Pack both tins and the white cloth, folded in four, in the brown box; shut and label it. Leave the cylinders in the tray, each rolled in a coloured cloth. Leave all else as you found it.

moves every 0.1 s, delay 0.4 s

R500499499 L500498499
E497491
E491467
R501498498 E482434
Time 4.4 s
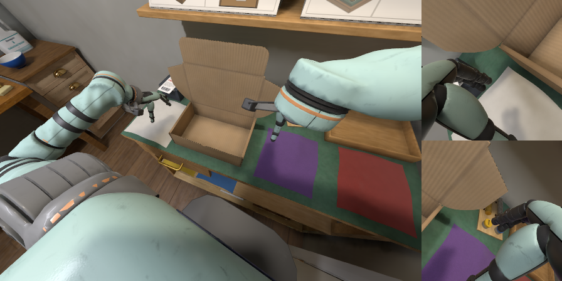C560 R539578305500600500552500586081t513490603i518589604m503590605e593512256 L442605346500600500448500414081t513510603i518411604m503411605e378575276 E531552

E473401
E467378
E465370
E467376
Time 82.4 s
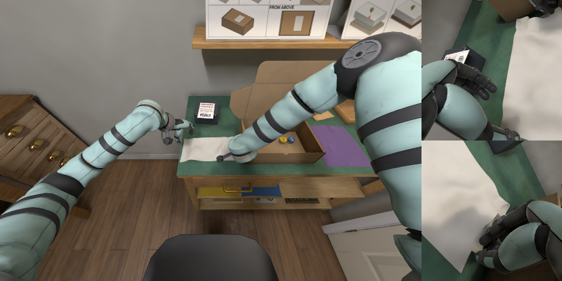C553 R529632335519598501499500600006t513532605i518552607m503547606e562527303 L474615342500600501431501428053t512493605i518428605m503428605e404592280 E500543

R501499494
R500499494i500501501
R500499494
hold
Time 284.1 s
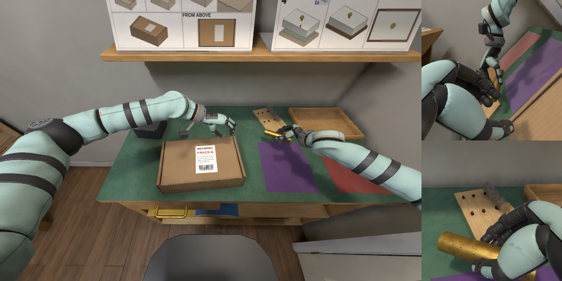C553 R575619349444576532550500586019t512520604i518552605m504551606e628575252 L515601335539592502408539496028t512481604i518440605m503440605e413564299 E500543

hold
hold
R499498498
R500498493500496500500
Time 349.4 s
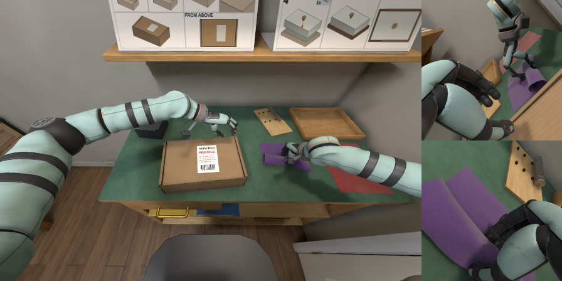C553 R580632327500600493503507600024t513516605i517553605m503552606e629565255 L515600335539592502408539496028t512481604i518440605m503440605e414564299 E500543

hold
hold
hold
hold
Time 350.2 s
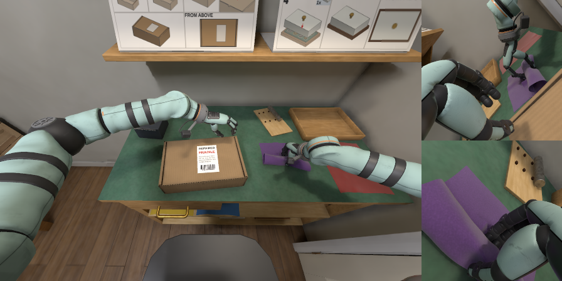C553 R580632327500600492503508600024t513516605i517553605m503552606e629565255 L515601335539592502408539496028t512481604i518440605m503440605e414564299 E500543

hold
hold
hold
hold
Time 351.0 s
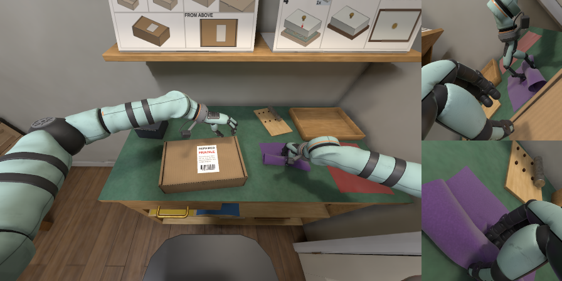C553 R580632327500600493503507600024t513516605i517553605m503552606e629565255 L515601335539592502408539496028t512481604i518440605m503440605e414564299 E500543

hold
hold
hold
hold
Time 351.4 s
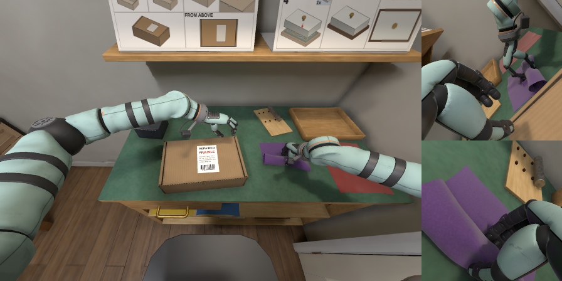C553 R580632327500600493503507600024t513515605i517553605m503552606e629565255 L515601335539592502408539496028t512481604i518440605m503440605e414564299 E500543

hold
hold
hold
hold
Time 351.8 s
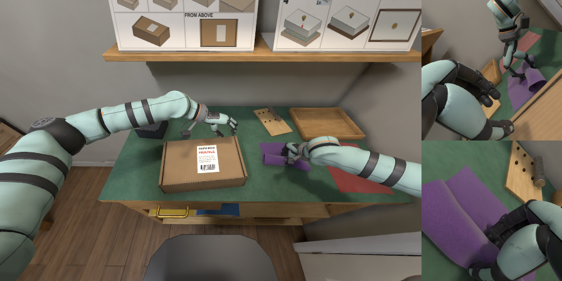C553 R580632327500600493503507600024t513516605i517553605m503552606e629565255 L515601335539592502408539496028t512481604i518440605m503440605e414564299 E500543

R499497498501500500500
R499495497502500500500
R500495495503499500500
R500496493503499500500
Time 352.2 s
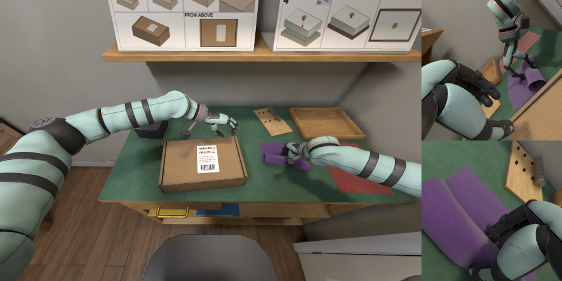C553 R580632327500600493503507600024t512516605i517553605m503552606e629565255 L515601335539592502408539496028t512481604i518440605m503440605e414564299 E500543

R499496491503500500500
R499497491502500500500
R499498491502499500500
R499498491502499500500
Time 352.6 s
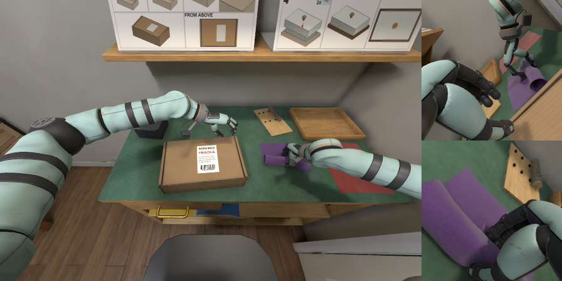C553 R580631325500600496502504600024t512516605i517553605m503552606e630564253 L515600335539592502408539496028t512481604i518440605m503440605e414564299 E500543

R499498491502500500500
R499498491503500500500
R499498491
R500498492502499500500
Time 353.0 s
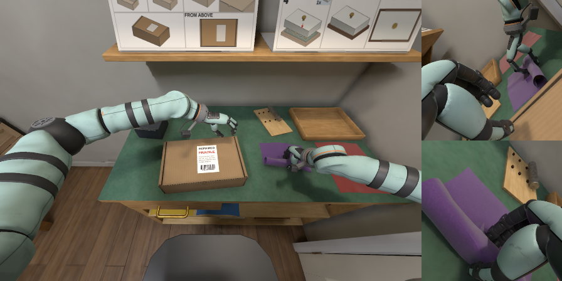C553 R580631322500600500502500600024t512516605i517553605m503552606e632563250 L515601335539592502408539496028t512481604i518440605m503440605e414564299 E500543

R499499492502499500500
R499500492502500500500
R500500494
R500500496
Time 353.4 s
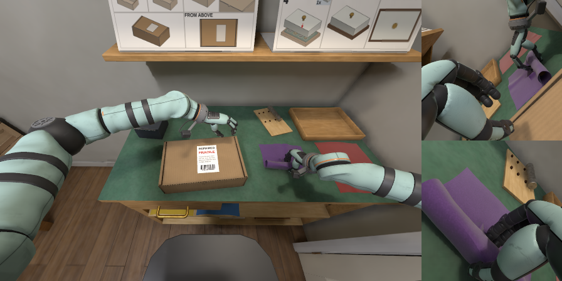C553 R580631318500600503501497600024t512516605i517553605m503552606e633562247 L515601335539592502408539496028t512481604i518440605m503440605e414564299 E500543

R499499497
hold
R499498499
hold
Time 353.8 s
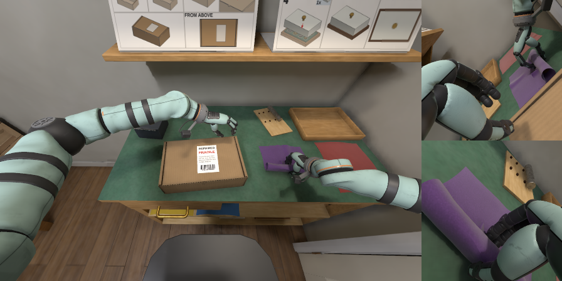C553 R580632316500600505501495600024t512516605i517553605m503552606e633562245 L515601335539592502408539496028t512481604i518440605m503440605e414564299 E500543

hold
R499499499
R499499499499500500500
R499499499
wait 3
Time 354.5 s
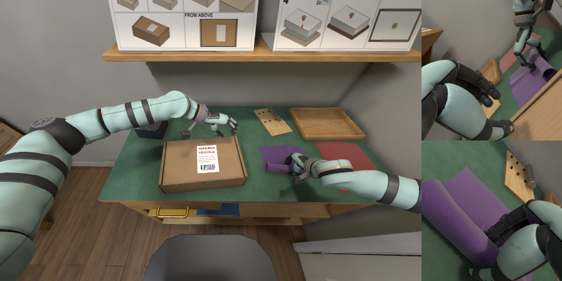C553 R580632316500600505501495600024t512516605i517553605m503552606e633562245 L515601335539592502408539496028t512481604i518440605m503440605e414564299 E500543

Ri500487496
Rt502521495i500490497m500495497
Rt501512498i501498499m500501499
Rt501506499i501503500m500504499
Rt501506500i501503500m500504500
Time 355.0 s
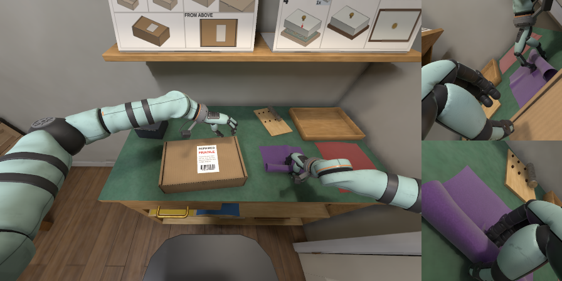C553 R580632316500600504501496600024t512516605i517553605m503552606e633562246 L515601335539592502408539496028t512481604i518440605m503440605e414564299 E500543

Rt501506500i501502500m500503500
Rt501503500i500503500m500504500
Ri500503500
Rm501503499
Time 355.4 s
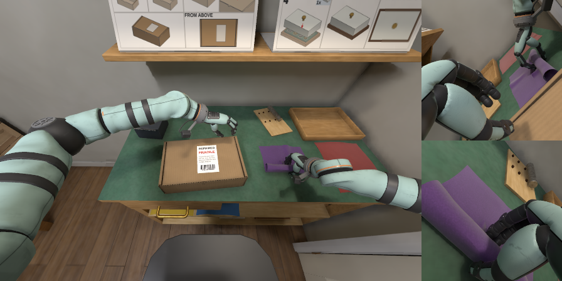C553 R580632316500600504501496600026t512518604i518557605m503557605e633562246 L515601335539592502408539496028t512481604i518440605m503440605e414564299 E500543

Rt501500500m501500500
Rt500497500i500501500m500501500
Rt500496500i500501500m500501500
Ri500501500
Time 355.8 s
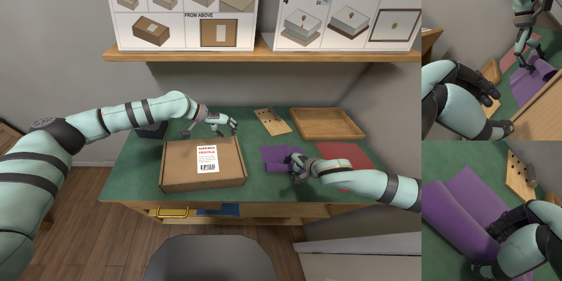C553 R580632316500600504501496600027t513521605i518560605m503560605e633562246 L515601335539592502408539496028t512481604i518440605m503440605e414564299 E500543

Rm500501500
Rt500497500i500502500m500502500
Rt500496500i500503500m500503500
Rt500497500
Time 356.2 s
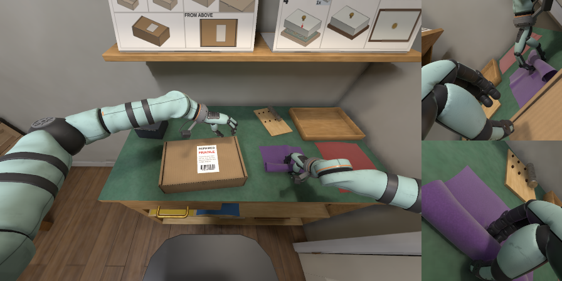C553 R580632316500600504501496600031t513518605i518561606m504561605e633562246 L515601335539592502408539496028t512481604i518440605m503440605e414564299 E500543

hold
Rt500498500i500502500m500502500
Rt500498500
hold
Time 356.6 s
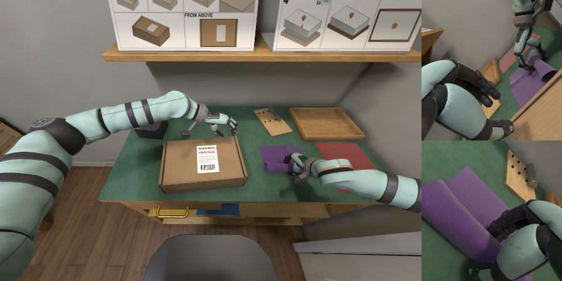C553 R580632316500600504501496600037t513515605i518564606m504564605e633562246 L515601335539592502408539496028t512481604i518440605m503440605e414564299 E500543

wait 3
R499495498t500498500i500502500m500502500
R499491497
R499487497t500497500i500503500m500503500
R499484497502500500500
R498483496503500500500t500497500i500503500m500503500
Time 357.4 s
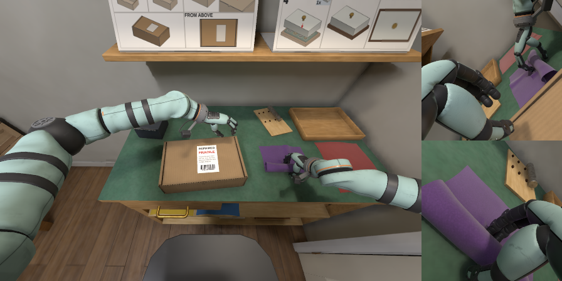C553 R580632316500600504501496600041t513513605i518566606m504566605e633561245 L515601335539592502408539496028t512481604i518440605m503440605e414564299 E500543

R498483496504500499500
R497484496504500499500t500496500i500504500m500504500
R496486496504500500500t500498500i500502500m500502500
R497489496504500500500t500496500i500503500m500503500
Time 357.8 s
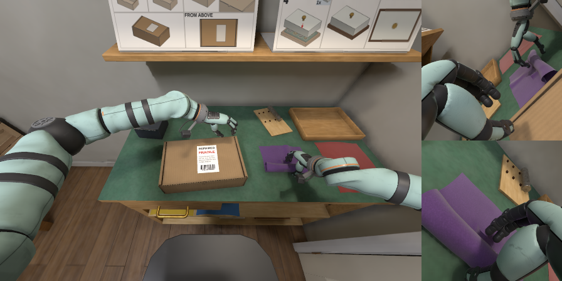C553 R580626315500600507501493600047t512510605i518569606m504569605e634557244 L515601335539592502408539496028t512481604i518440605m503440605e414564299 E500543

R498492497503500500500m500502500
R499495498
hold
hold
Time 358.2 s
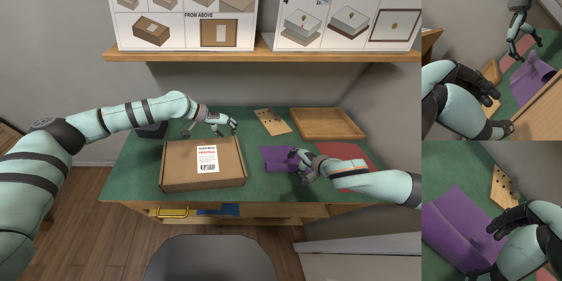C553 R579620314500599513501487599053t512507605i518572606m504572605e634553242 L515601335539592502408539496028t512481604i518440605m503440605e414564299 E500543

Rt501500500i500501500
Rt514506501i500508499m500504501
Rt537527495i501519496m500516501
Rt547548481i503534486m500533497
Rt534563466i504537479m500546484
Rt502562461i503525484m500539480
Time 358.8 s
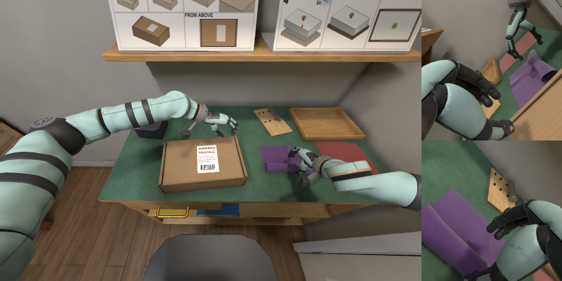C553 R579620314500599514501486599057t513505605i518574606m504574605e634552242 L515601335539592502408539496028t512481604i518440605m503440605e414564299 E500543

Rt489542472
Rt486522485i501507493
Rt494507494m500503496
R499499499501500500500t494503499
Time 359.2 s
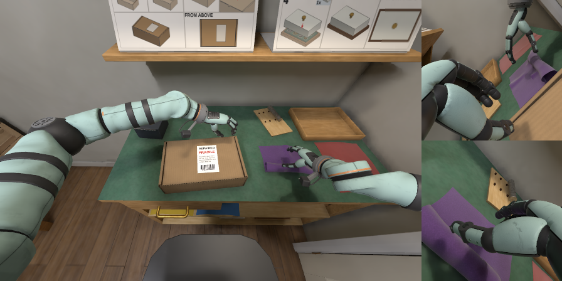C553 R579620314500599514501486599044t564555584i521610591m503613599e634552242 L515601335539592502408539496028t512481604i518440605m503440605e414564299 E500543

R499501497503500502500t496502500
R498504494505501505500
R498508491507501507500
R498510489509501508500
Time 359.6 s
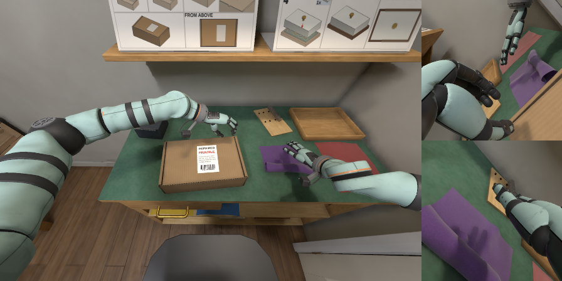C553 R579620314500599514501486599025t550586562i522620582m503628586e634552242 L515601335539592502408539496028t512481604i518440605m503440605e414564299 E500543

R498511489510501509500t501500500
R497511489510501509500e501516484
R496512489510502509500e500521483
R496513489510502509500e499525480
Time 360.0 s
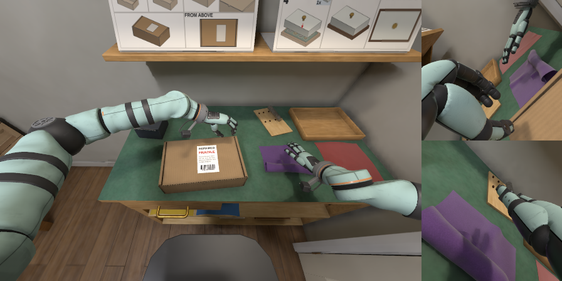C553 R578623311492597523504478597024t547587563i522620581m503628585e635554237 L515601335539592502408539496028t512481604i518440605m503440605e414564299 E500543

R496515489510502509500t499500500e497529478
R496516490509502509500e494532477
R496515492507502508500
R497514493506502506500
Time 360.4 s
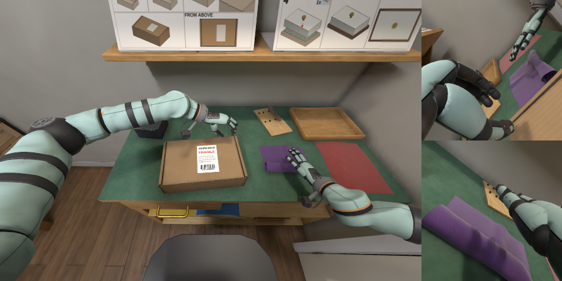C553 R576628307480591537510464593025t548587562i522620581m503628585e635563229 L515601335539592502408539496028t512481604i518440605m503440605e414564299 E500543

R498512495504501504500t498501500
R498508497
R499503499t501500500
Rt501500500
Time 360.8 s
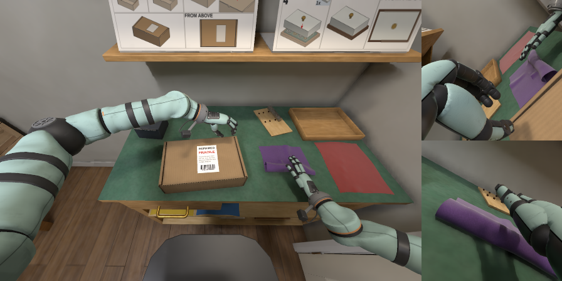C553 R575636304470582548518455587025t547587562i522620581m503628585e632576219 L515601335539592502408539496028t512481604i518440605m503440605e414564299 E500543

hold
R499498499
Rt501500500
R499500499
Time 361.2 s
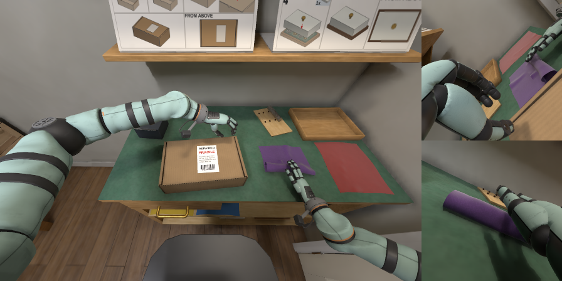C553 R574639303468580550520454586024t547587563i522620581m503628585e631579218 L515601335539592502408539496028t512481604i518440605m503440605e414564299 E500543

R499501499
R499501499
R499501499t499501500
R499501499
R500501499
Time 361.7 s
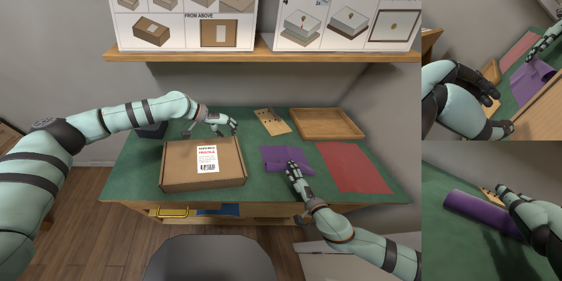C553 R574640303468580550520454586025t548587562i522620581m503628585e631579217 L515601335539592502408539496028t512481604i518440605m503440605e414564299 E500543

R500501499t499500500
R499501499
R499501500
R500501500
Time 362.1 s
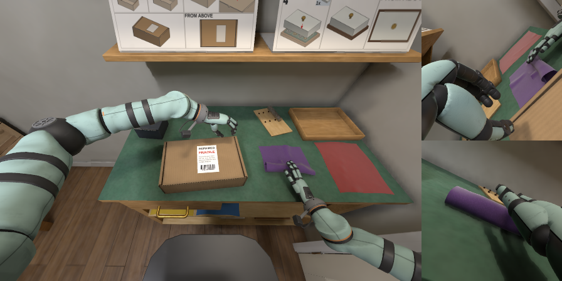C553 R574641303468580550520454586025t547587562i522620581m503628585e631580217 L515601335539592502408539496028t512481604i518440605m503440605e414564299 E500543

R500500499
hold
R499499499
hold
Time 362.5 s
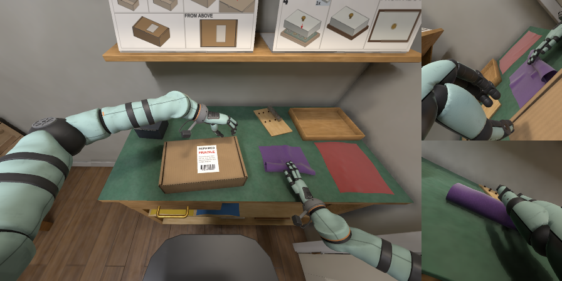C553 R574642304468580550520454586025t546587562i522620581m503628585e630581217 L515601335539592502408539496028t512481604i518440605m503440605e414564299 E500543

Rm500500501
R499499499
R499500499
R499501499
R499501499m500498503
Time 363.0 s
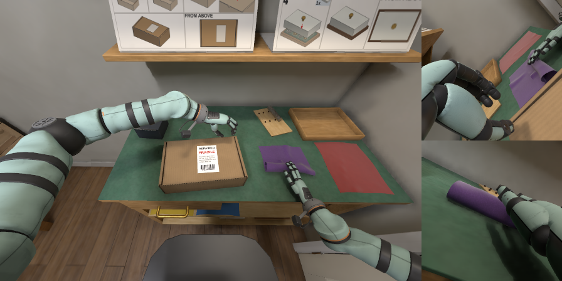C553 R574642304468580550520453586025t546587562i522620581m503629585e630581217 L515601335539592502408539496028t512481604i518440605m503440605e414564299 E500543

R499501499m500497504
R500501500m500496505
R500501502m499496505
R499501505
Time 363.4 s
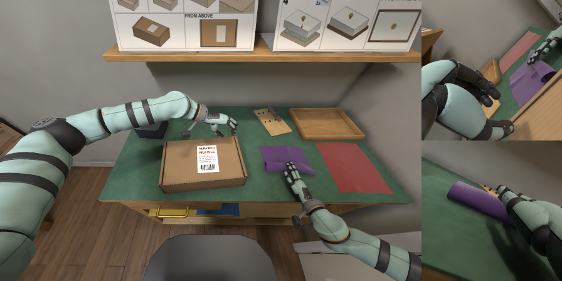C553 R574643304468580551520453586026t546587562i522620581m504632582e630582217 L515601335539592502408539496028t512481604i518440605m503440605e414564299 E500543

R499501507m498496505
R499500508
R499500507m497495506
R500501507m497494507
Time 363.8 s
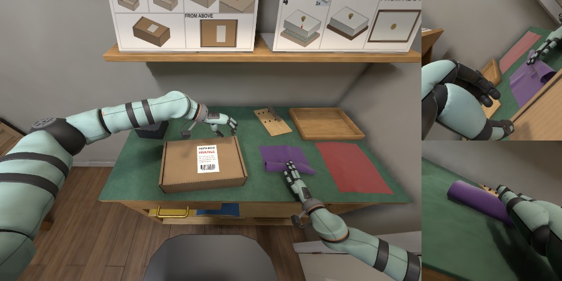C553 R574643305468580551520453586026t546587562i522620581m505632582e630583218 L515601335539592502408539496028t512481604i518440605m503440605e414564300 E500543

R500501507m498494507
R500501507m498493507
R499501507m498493507
R499502507
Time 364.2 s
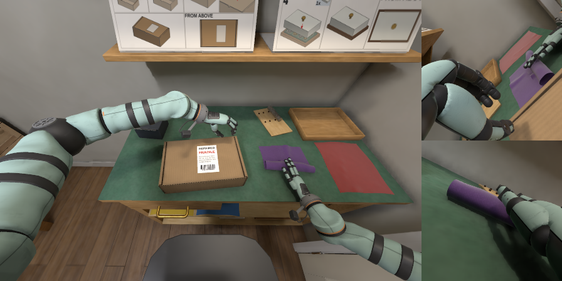C553 R574643309468580551519453586026t546587562i522620581m504631583e629584220 L515601335539592502408539496028t512481604i518440605m503440605e414564299 E500543

R500502507m498495506
R500502507
R499502507m497495506
R499502508
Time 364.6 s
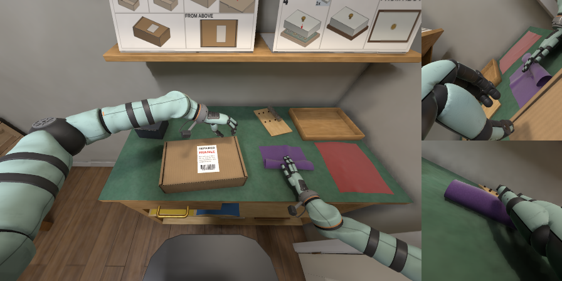C553 R575643312469580551519452586024t546587562i522620581m504628586e629585222 L515601335539592502408539496028t512481604i518440605m503440605e414564300 E500543

R500502508
R500502507
R500502507
R500502507
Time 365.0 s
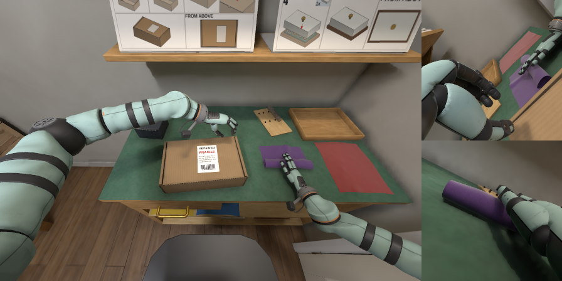C553 R575643316469580551519452586025t546587562i522620581m504628586e629586225 L515601335539592502408539496028t512481604i518440605m503440605e414564300 E500543

R500502507m498496504
R500502508
R500502508m498497503
R499502507m498498502
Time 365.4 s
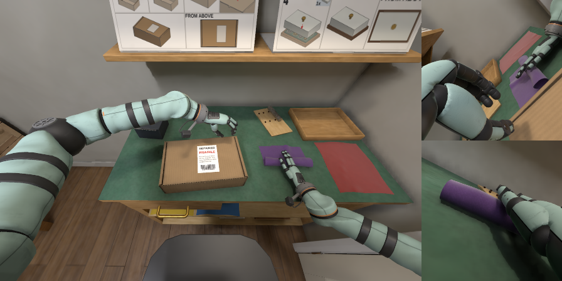C553 R575643319469580551519452586024t546587562i522620581m504627587e628587227 L516601335539592502408539496028t512481604i518440605m503440605e414564300 E500543

R499501507m498499501
R500501507m498499501
R500501507m498500500
R500501507
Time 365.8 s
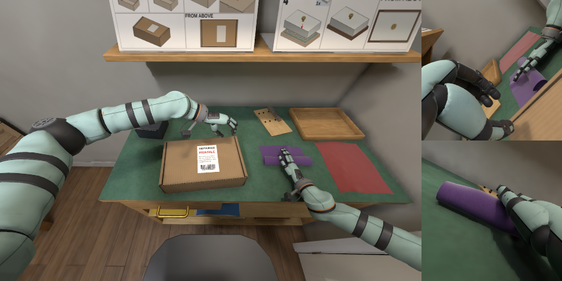C553 R575643322469580551519453586024t546587562i522620581m503626588e628588230 L515601335539592502408539496028t512481604i518440605m503440605e414564300 E500543

Rm499500500
Rm499500500
Rm500501500
hold
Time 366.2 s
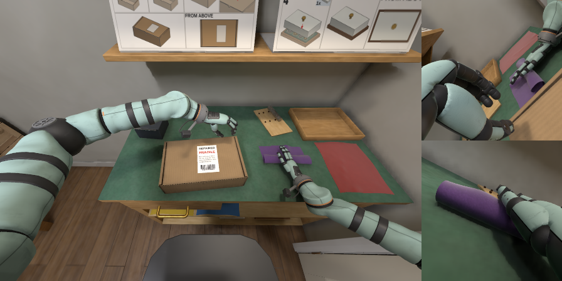C553 R575643326469580551519453586024t546587562i522620581m502627588e627588232 L515601335539592502408539496028t512481604i518440605m503440605e414564299 E500543

R500501501m501500500
R500501503m500500499
R499502506m499500500
R500501507m499499501
